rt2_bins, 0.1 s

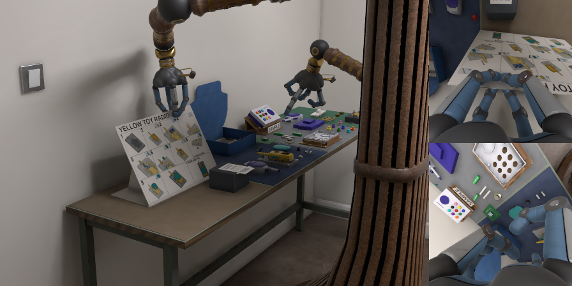R 438 -400 199, 35 -15 -93, 3 99 -15, 84, tips 0 35 122, 35 0 132, -1 139 161, -34 0 132. L 686 209 256, -13 0 -99, -74 66 10, 5, tips 0 11 177, 13 3 178, 0 -13 178, -13 -2 178. Base. Camera -669 1949 783, 53 -80 -28, -83 -56 -1

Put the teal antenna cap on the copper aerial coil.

0 128 128 128 128 128 128 144 128 128 128 128 128 128 128 128 128 128 128 128 128 117 128 128 128 128 255 128 128 128 128 127 128 128 128 128 128 128 128 128 128 128
